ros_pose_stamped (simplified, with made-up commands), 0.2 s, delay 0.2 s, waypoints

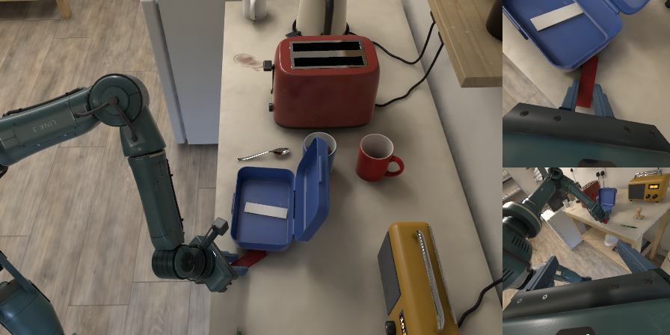R 447 -47 318, -28 89 -36, 96 24 -17, 110. L 414 532 16, 12 60 -79, 98 -19 0, 27. Camera 771 255 961, -44 41 -80, 71 70 -3
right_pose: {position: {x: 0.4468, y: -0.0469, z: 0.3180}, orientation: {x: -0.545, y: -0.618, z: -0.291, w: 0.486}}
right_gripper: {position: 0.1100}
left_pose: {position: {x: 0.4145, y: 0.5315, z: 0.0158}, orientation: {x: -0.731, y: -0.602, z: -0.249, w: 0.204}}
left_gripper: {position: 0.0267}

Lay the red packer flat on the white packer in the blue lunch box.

right_pose: {position: {x: 0.4467, y: -0.0468, z: 0.3181}, orientation: {x: -0.545, y: -0.618, z: -0.291, w: 0.486}}
left_pose: {position: {x: 0.4158, y: 0.5267, z: 0.0149}, orientation: {x: -0.729, y: -0.605, z: -0.249, w: 0.203}}
left_gripper: {position: 0.0000}
